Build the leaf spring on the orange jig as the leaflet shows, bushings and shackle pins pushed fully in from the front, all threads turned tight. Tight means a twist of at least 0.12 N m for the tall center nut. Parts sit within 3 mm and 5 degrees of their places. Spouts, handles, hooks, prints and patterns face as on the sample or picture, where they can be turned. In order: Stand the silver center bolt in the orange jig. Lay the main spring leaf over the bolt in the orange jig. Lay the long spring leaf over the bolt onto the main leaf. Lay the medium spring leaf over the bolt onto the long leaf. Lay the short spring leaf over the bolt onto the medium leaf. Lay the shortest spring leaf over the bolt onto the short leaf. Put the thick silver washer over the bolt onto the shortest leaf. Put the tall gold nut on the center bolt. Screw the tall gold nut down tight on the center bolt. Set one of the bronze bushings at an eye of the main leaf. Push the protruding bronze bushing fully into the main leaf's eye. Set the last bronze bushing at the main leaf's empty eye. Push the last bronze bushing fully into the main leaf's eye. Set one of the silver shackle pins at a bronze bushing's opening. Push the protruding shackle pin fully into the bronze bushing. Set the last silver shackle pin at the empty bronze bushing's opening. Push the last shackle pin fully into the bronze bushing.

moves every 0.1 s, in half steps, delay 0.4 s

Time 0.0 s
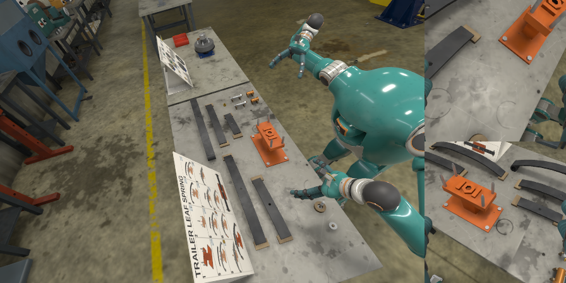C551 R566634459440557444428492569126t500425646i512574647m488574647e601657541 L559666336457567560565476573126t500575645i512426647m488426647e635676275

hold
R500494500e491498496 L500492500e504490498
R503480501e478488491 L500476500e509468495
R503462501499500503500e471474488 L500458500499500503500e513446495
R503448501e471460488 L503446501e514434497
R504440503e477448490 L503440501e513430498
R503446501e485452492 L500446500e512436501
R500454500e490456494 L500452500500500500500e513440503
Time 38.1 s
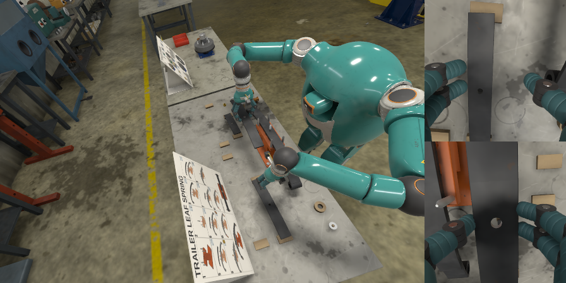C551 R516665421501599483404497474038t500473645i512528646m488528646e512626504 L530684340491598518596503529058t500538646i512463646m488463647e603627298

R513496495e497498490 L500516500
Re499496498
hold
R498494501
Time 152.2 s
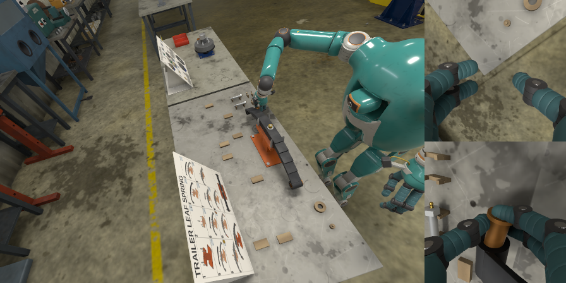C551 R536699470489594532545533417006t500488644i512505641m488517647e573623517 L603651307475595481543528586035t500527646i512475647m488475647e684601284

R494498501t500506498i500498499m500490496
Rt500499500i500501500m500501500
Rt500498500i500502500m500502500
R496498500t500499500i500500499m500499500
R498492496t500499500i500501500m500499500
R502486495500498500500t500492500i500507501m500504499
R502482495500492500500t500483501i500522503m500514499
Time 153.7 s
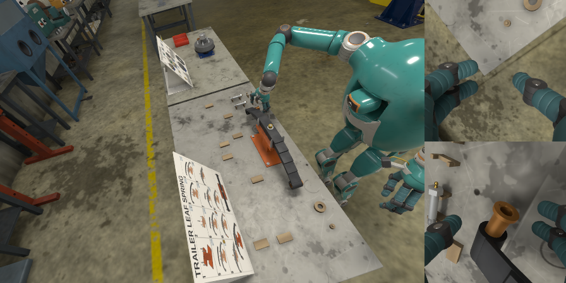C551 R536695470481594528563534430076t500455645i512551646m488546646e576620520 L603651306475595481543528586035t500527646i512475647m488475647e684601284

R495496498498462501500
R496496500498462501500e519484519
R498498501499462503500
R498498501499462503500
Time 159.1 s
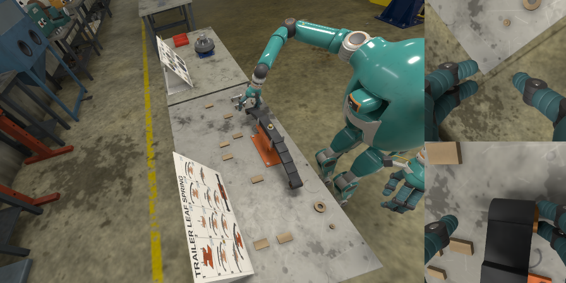C551 R522694466468594491590533527078t500453645i512548646m488548646e583617528 L604651307475595481543529586035t500527646i512475647m488475647e684601284

R507488501496504506500i500481495m500482495
R505484506498512505500i500487496m500488496
R503482514499520503500i500494498m500494498
R501480520498528501500i500501500m500501500
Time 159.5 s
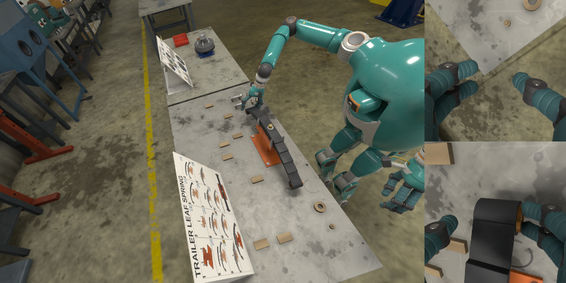C551 R526695467466594490590535527061t500453645i512531646m488531646e586617531 L603651307475595481543528586035t500527646i512475647m488475647e684601284

R501482524500534500500t500503500i500499501m500497501
R501480524500536500500t500511500i500499502m500502502
R499476525499536498500t500512500i500500503m500504502
R498476523497536499500t500512500i500502502m500505502
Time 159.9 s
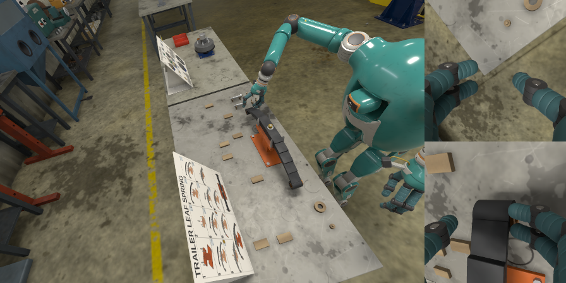C551 R527692470463593493591537517052t500453645i512520643m488523644e588615533 L603651306475595481543528586035t500527646i512475647m488475647e684601284

R498478519500536500500t500512500m500504501e498488496
R499480516500538500500t500512500e494488492
R499482512499538498500t500506499i500496499m500493499
R498488510499536498500t500502500i500501500m500499500
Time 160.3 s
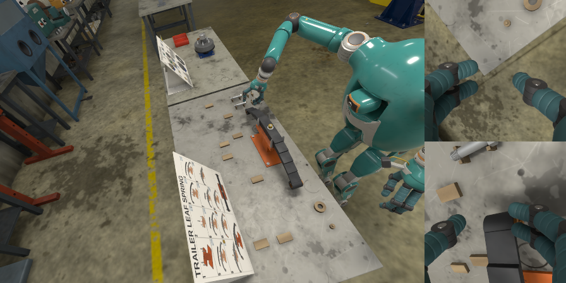C551 R527687475463593502593537493043t500463645i512521646m488525646e589614534 L603651306476595481543528586035t500527646i512475647m488475647e684601284

R496488506500536500500t500506498i500497499m500496499
R495494507500536500500t500516495i500490497m500491497
R493498508500536500500t500501500i500500501m500500501
R490504507499536498500t500496502i500504501m500501501
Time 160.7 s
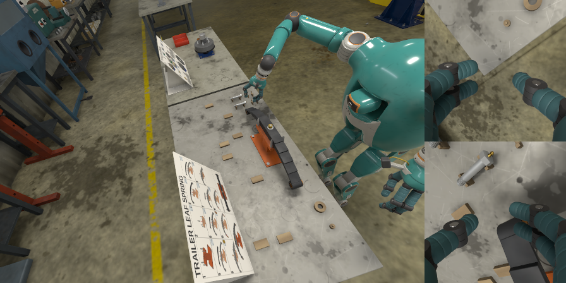C551 R527684479466593512587536467032t500474645i512521646m488525646e588612533 L603651306476595481543528586035t500527646i512475647m488475647e684601284

R488508508499536498500i500507502
R483512511500536500500
R478514514500536500500
R474520515500536500500
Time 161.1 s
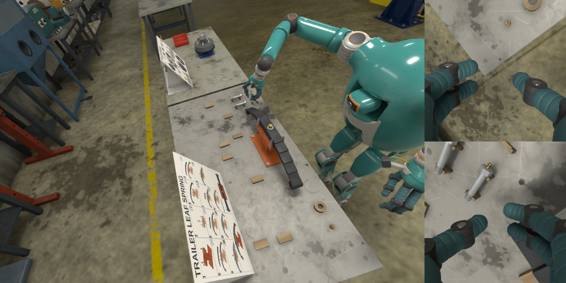C551 R526682481470593520575536445021t500481643i512518645m488521646e585613530 L603651306475595481543528586035t500527646i512475647m488475647e684601284

R474522520500536500500
R472524521500536500500
R472526524500536500500e482512478
R472528524500532500500
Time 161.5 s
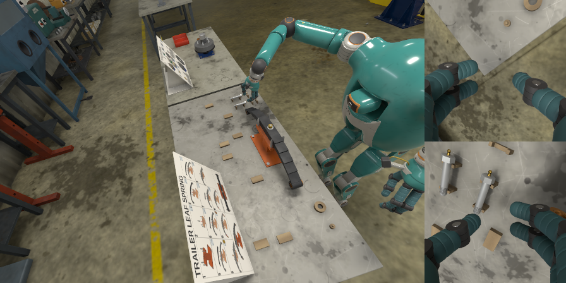C551 R522685483478594527558535427029t500476645i512523647m488523646e581615526 L603651306476595481543528586035t500527646i512475647m488475647e684601284

R473526523498528501500
R484528517500520500500
R490522512500510500500
R496514506500504500500
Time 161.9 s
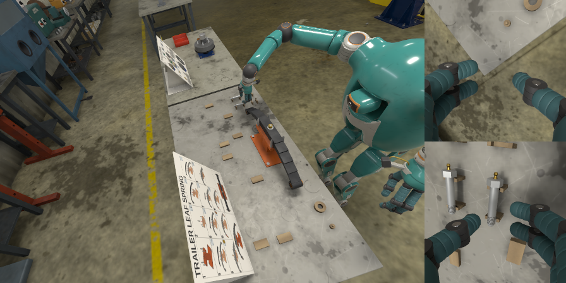C551 R516691488486594532537535414029t500476645i512523647m488523646e577619521 L603651306475595481543528586035t500527646i512475647m488475647e684601284

hold
hold
R500500500
hold
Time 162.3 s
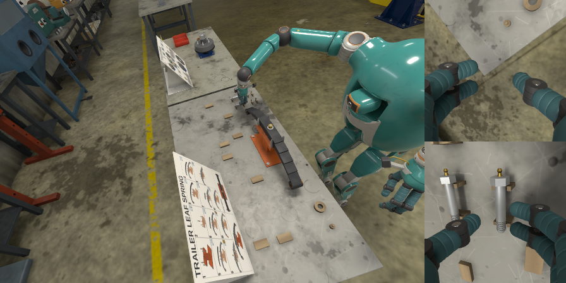C551 R513696491491594533526534410029t500476645i512523647m488523646e574622518 L603651307476595481543528586035t500527646i512475647m488475647e684601284

R500510500
R499522498
R498532501
R497536504
R496534506
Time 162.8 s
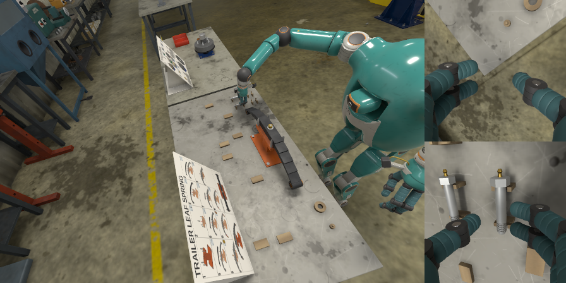C551 R513696491491594533525534410029t500476645i512523647m488523646e574622518 L603651306475595481543528586035t500527646i512475647m488475647e684601284

R497528508
R498516505
R501506502
hold
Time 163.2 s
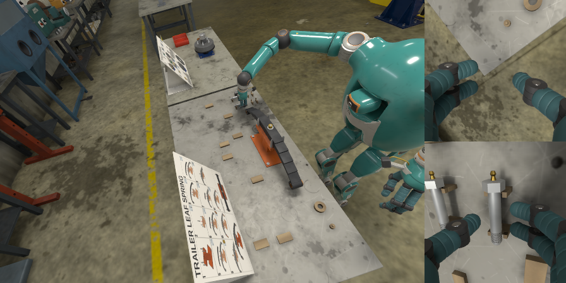C551 R513704492491594533525534410029t500476645i512523647m488523646e574625517 L603651306476595481543528586035t500527646i512475647m488475647e684601284

Rt500505500i500495500m500496500
hold
Rt500505500i500495500m500496500
Rt500505500i500495500m500496500
Rt500505500i500495500m500496500
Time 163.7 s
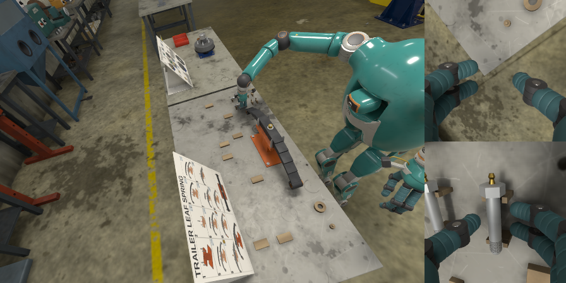C551 R512706492491594533525534409029t500476645i512523647m488523646e574627517 L603651306475595481543528586035t500527646i512475647m488475647e684601284

Rt500505500i500495500m500496500
Rt500505500i500495500m500496500
Rt500501500i500498500m500496500
Ri500500499m500496501
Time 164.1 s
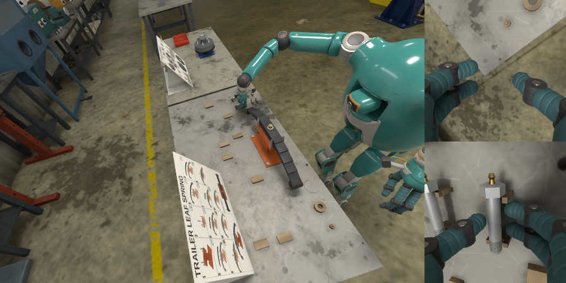C551 R512706492491594533525534409017t500483645i512517647m488518646e574627517 L603651306475595481543528586035t500527646i512475647m488475647e684601284

Rt500505498i500496498m500498499
Rt500519491i500486494m500489495
Rt500530483i500477490m500480490
Rt500533479i500473486m500476487
Rt500531480
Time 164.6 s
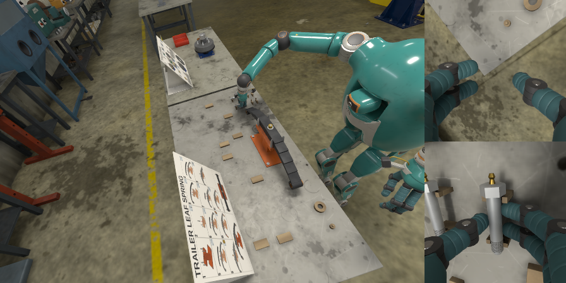C551 R512706492491594533525534409012t500485646i512514647m488514647e574627517 L603651306475595481543528586035t500527646i512475647m488475647e684601284

hold
Rt500530481m500476488
hold
R499496498
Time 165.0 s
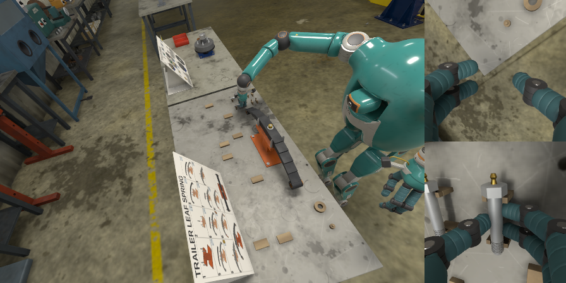C551 R512706493491594533525534409007t500489645i512513646m488513646e574627517 L603651307476595481543528586035t500527646i512475647m488475647e684601284

R499488498
R502478499
R503470501
R513464498
R536458495
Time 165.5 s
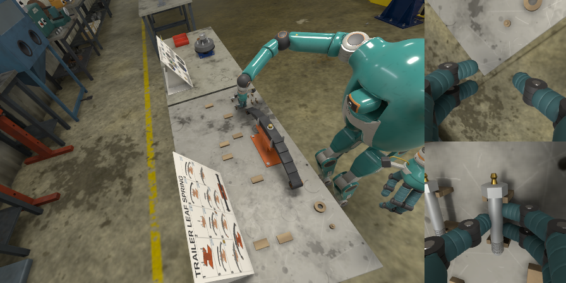C551 R512706492491594533525534409007t500489644i512513646m488513646e574627517 L603651307476595481543528586035t500527646i512475647m488475647e684601284

R561458491
R583466487500502500500
R593478475e530472532
R594494461e518480518
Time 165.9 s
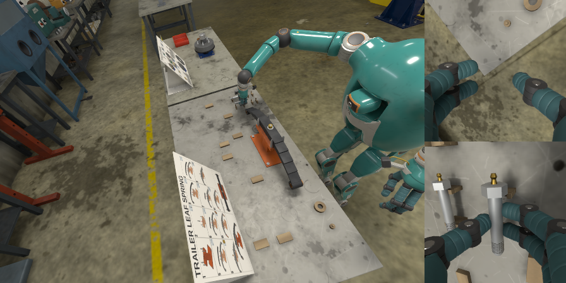C551 R514699492491594533525534410007t500489644i512513646m488513646e575624519 L603651306476595481543528586035t500527646i512475647m488475647e684601284

R587506446
R573520436
R551524433499502498500
R527524443
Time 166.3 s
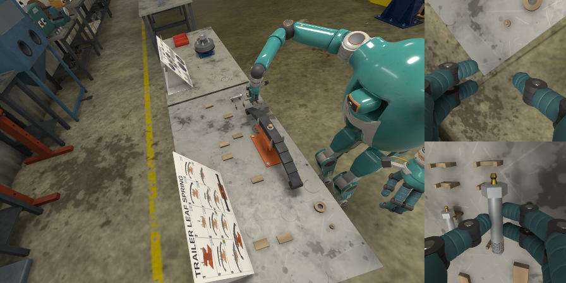C551 R532693488490594533525534409007t500489644i512513646m488513646e581618526 L603651307475595481543528586035t500527646i512475647m488475647e684601284

R507516461
R491508478t500530482m500475487
R486502491
hold
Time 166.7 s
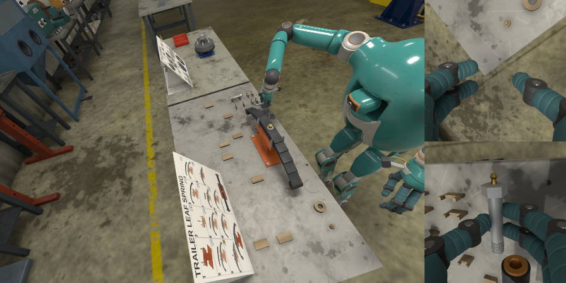C551 R546697476491594533524534409007t500489644i512513646m488513646e579619524 L603651306476595481543528586035t500527646i512475647m488475647e684601284

R497498499
hold
hold
hold
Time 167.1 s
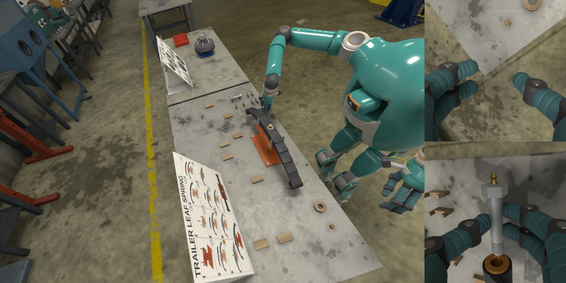C551 R545698472491594533524534409007t500489644i512513646m488513646e576622520 L603651307475595481543528586035t500527646i512475647m488475647e684601284

R496500500
R492500502502498499500
R491498500
R489498501501498497500
R488498499
R490500498
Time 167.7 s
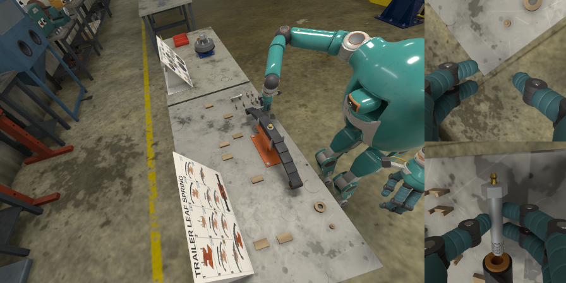C551 R544698471491594533524534409007t500489644i512513646m488513646e575622520 L603651307475595481543528586035t500527646i512475647m488475647e684601284

R489500497
R489498497
R489498497
R490498498
